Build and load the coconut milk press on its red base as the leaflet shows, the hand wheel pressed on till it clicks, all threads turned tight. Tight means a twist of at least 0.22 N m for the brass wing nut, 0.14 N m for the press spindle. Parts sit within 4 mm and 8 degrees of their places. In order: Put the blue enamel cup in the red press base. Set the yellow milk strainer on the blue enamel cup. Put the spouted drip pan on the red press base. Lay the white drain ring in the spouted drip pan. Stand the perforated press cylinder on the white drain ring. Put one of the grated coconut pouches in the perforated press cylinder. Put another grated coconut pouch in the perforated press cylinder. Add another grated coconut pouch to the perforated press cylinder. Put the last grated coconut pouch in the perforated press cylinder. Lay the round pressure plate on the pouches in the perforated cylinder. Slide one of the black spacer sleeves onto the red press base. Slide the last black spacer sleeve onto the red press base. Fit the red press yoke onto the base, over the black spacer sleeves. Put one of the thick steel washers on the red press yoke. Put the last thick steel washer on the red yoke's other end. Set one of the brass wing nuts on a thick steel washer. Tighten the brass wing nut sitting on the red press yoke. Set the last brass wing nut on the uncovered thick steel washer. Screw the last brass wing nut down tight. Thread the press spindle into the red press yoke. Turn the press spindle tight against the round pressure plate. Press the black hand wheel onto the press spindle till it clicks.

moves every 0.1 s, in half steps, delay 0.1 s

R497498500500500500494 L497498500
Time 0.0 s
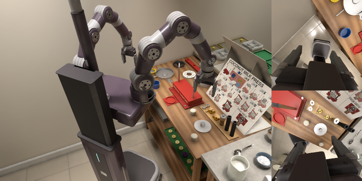C539 R576712489499600500586501449094e536599478 L467719598500600500586500449094e442608562

R489502512 L486492495
R477510530500498500500 L466484487
R458522556500496500500 L434472476
R440532581501492499500 L404460467
R429536598501492499500 L388450461
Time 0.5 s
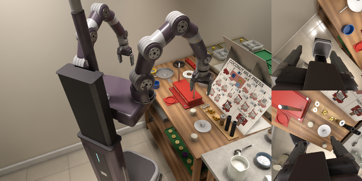C539 R571716497499600499587501450088e535600482 L458715595500600500586500449094e438603559

R425540605503492500500 L383446458
R425540608503492500500 L381448457
R425542608501492501500 L381448457
R425540608503492500500 L383448458499502501500
R425542608503492500500 L386448458
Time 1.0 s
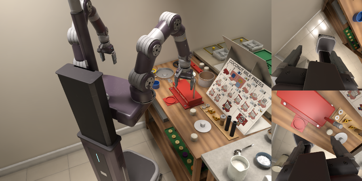C539 R552727525500600498590500457088e530606501 L428701585501600500586499449094e419590545

R425540608504490501500 L403458463
R425540608504490501500 L431470474
R425542608504492501500 L461482486
R425542608503492500500 L483492492
R427542607501492501500
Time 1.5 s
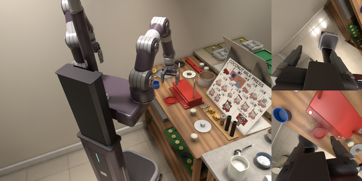C539 R533738553500600499593499463088e519618521 L410693578501600500585499448094e410584532

R427540607503492503500
R427540607504492501500
R428538603504492501500
R440532587503492500500
R457524564503494500500
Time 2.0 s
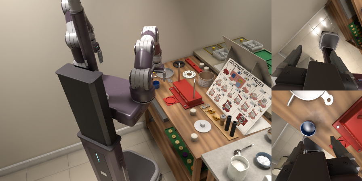C539 R515749580500600499595499470088e507635537 L410693578500600500585500448094e410584532

R476512535
R490504513
hold
hold
hold
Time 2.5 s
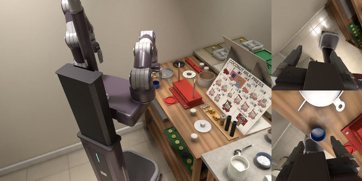C539 R511752587500600500596499472088e502643540 L410693578501600500585499448094e410584532

hold
hold
R503496497 L501496496
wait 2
L500498497
hold
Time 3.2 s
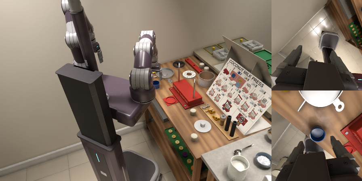C539 R511752587500600500596500472088e503643540 L410693578501600500585499448094e410584531

R501500499
R504514501
R507530501
R507546501
R506552500
R501550499
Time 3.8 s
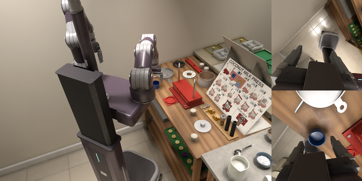C539 R512759588500600499596500472088e503649541 L410693578501600500585499448094e410584531

R500542497
R500530497
R500518497
R501508499
hold
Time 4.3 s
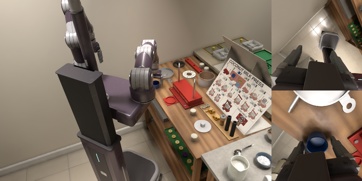C539 R512768587500600500596500472088e504658542 L410693578501600500585499448094e410584531

hold
R499498499501500501460
R499498499501500501460
R500498497500500500460
R500498497500500500460
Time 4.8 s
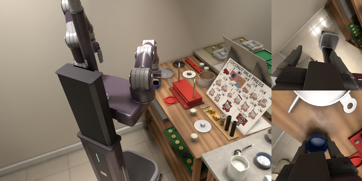C539 R512768588500600500596500472062e504658542 L410693578501600500585499448094e410584531

R500496497500500500490
R505490491500500500490
R511480480500502500490
R523474455500504500500
R539476427500508500500
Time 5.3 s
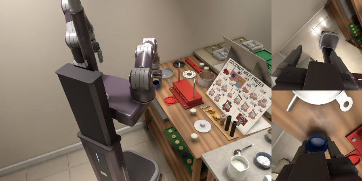C539 R514766585500600500596500471062e504655541 L410693578501600500585499448094e410584531

R551478408500510500500
R555478398499510501500
R558480395497510500500
R556480396497512500500
R554480399499512499500
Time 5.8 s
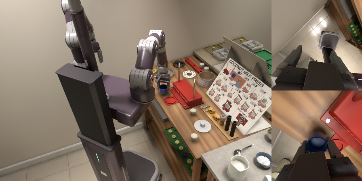C539 R527760561499600501593501463062e515640534 L410693578501600500585499448094e410584532

R552482404499510499500
R540496425499506499500
R523514455497504500500
R509520481
hold
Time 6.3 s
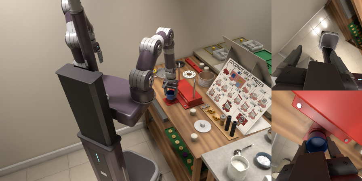C539 R536760543499600500590501457062e525635525 L410693578500600500585499448094e410584532

hold
hold
hold
hold
R496512499503500500500
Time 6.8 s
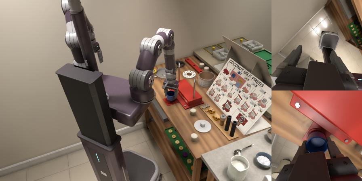C539 R536760543500600500590500457062e526636526 L410693578500600500585499448094e410584531

R493524499
R494522497
R497512497501500501500
R499508499
R499508499
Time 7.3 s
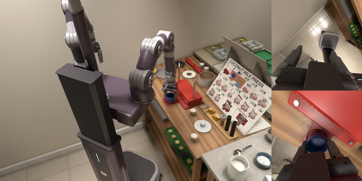C539 R535765543499600501590501457062e526640526 L410693578500600500585499448094e410584531

R499508499
R500508497
R500506497
hold
hold
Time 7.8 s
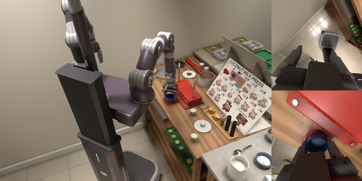C539 R535767543499600501590501457062e526642527 L410693578501600500585499448094e410584531

hold
R501498499
hold
hold
hold
R499500499500500500516 L500498497501500501496
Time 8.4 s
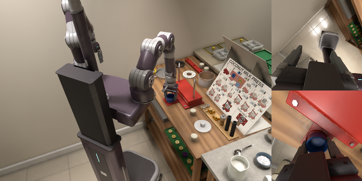C539 R536767543499600501590501457062e526642527 L410693578500600500585499448094e410584532

hold
L500498497500500500500
R500498497 L499498499
R500496497
R500484497 L490510496500498500500
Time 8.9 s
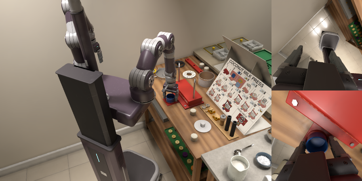C539 R535767543499600501590501457078e526642527 L410693578500600500585500448090e410584531

R498464496 L480526492500496500500
R502436480 L461552488500492500500
R509412459500502500500 L444574486501488501500
R514398439500504500500 L432590482501484501500
R516396427499504499500 L430594481501484501500
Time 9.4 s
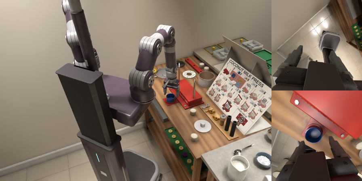C539 R537752537499600502590501456078e526630522 L401706576500600500589500454090e407587539

R519396422497504500500 L430594481501484501500
R519396422497506500500 L432590482501484501500
R519396422497506500500 L446572485501486501500
R519398422497504500500 L461548488
R520398420497504500500 L477526492503496503500
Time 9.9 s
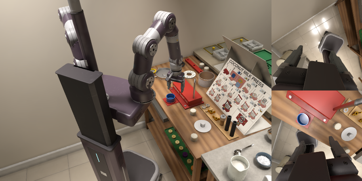C539 R541725518500600502588501452078e524604501 L385728572501600499594499466090e392602556

R519398419496506502500
R519398422
R519402424497504500500
R515420440497504500500
R510444457
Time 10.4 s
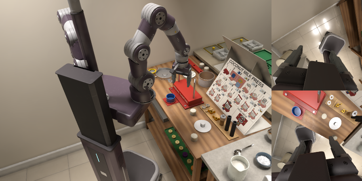C539 R546699499500600502586501449078e511587478 L383731572500600501594500467090e389605558

R506470476496502502500
R504488490
hold
hold
hold
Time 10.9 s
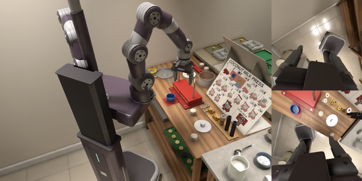C539 R547693495500600501585501448078e505584473 L383731572500600501595500467090e389605558

B500501498
B500502492
B501504485
B501507478
B501509470
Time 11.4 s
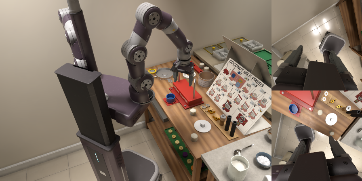C539 R546693493499600500584501446078e505584472 L385730574500600501593500465090e390605559

B502511463
R498498499 B502513456
B503514450
B503516444
B503518438
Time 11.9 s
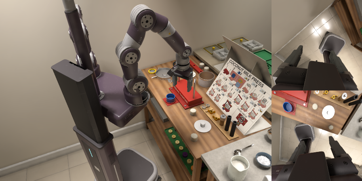C539 R543693481500600501575501433078e499584468 L396731586500600501587500451090e398605570

B503520433
B504521429
B505522425
B505523421
B505523417
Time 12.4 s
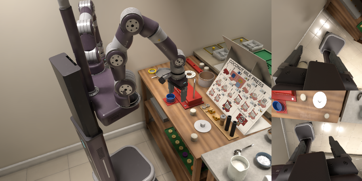C539 R533693463500600501555501417078e488584462 L417731602500600501572500430090e415605586

B505524415
B505525414
B505525413
B506525412
B506525412
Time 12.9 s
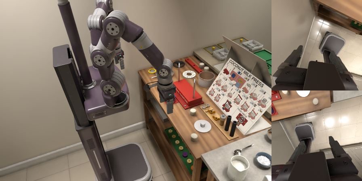C539 R515693446500600501527501404078e472584458 L448731614500600500547500412090e440605598

B505525413
B505525415
B505524417
B505523420
B504522423
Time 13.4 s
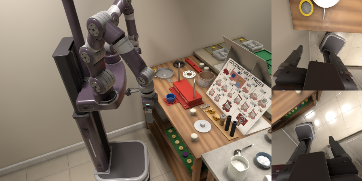C539 R494693435500600501496501400078e456584459 L481731615501600500517500402090e469605603

B504521427
B504520432
B504519437
B503517443
B502515448
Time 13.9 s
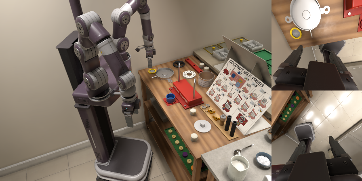C539 R474693431500600501471501404078e443584465 L507731609501600500492500400090e493605599

B502513454
B502511460
B502509468
B501507475
B501505482
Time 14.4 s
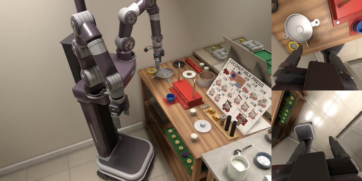C539 R462693431500600501457501410078e436584469 L521731602501600500478500403090e507605594

B500503490
hold
hold
hold
hold
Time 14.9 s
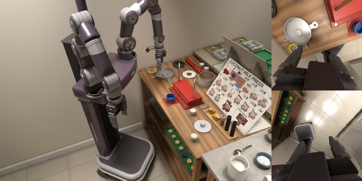C539 R460693431500600501455501411078e435584470 L523731600501600500475500403090e510605593

hold
L492512518500498500500
L484526542500494500500
L474546569500488500500
L466560590500484500500
L459570601500482500500
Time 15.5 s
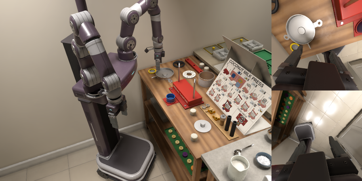C539 R460693431500600501455501411078e435584470 L521736608500600500479500402090e510610601

L458572605500484500500
L458570603501484499500
L460566596503484500500
L468550575503486500500
L477534553503490500500
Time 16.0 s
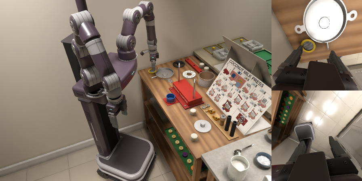C539 R460693431500600501455501411078e435584470 L511754634500600499494499400090e503628623

L489514526
L495504507
hold
hold
hold
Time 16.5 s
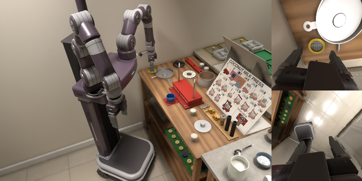C539 R460693431500600501455501411078e435584470 L508759641500600500498500400090e501633628

hold
L500498500
hold
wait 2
L500516497
L500532497
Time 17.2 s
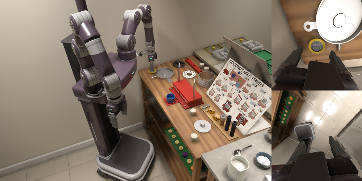C539 R460693431500600500455501411078e435584470 L508759641500600500498500400090e501633628

L497544497
L499544499
L499534499
L499520499
L499508499
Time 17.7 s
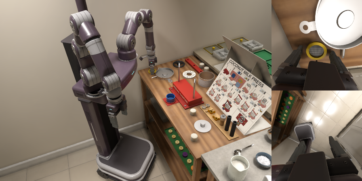C539 R460693431500600500455501411078e435584470 L508769641500600500498500400090e502643630

hold
hold
L500498500500500500460
L500498500500500500460
L499498499500500500460
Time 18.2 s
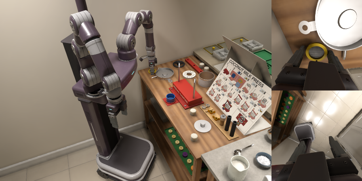C539 R460693431500600500455501411078e435584470 L508770641500600500498500400066e502644630

L499498499500500500490
L499488499500500500490
L500468497500500500490
L507452478
Re501500499 L517448444500504500500e515448451
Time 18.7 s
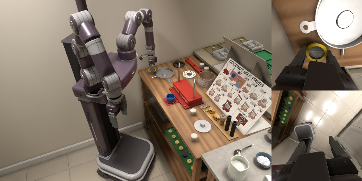C539 R460693431500600500455500411078e435584470 L508766641500600500498500400066e502641630

L527456411500506500500e528458432
L534470388500506500500e539468421
Re500498500 L536482379499506501500e537480407
Re500496500 L538486377499506501500e528488391
L537486380499506501500e522490384
